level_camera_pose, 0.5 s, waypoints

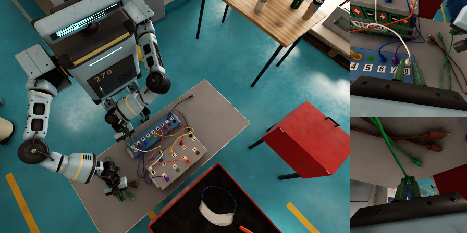R -267 1089 -17, 17 80 -58, 95 1 30, 11. L -230 1058 261, 40 70 -59, -83 0 -56, 19. Base. Camera 1149, 1 92 39, 100 -2 0
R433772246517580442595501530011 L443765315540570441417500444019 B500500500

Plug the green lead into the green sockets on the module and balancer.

R432744249505586449599501512000 L440751314531570436410500456033
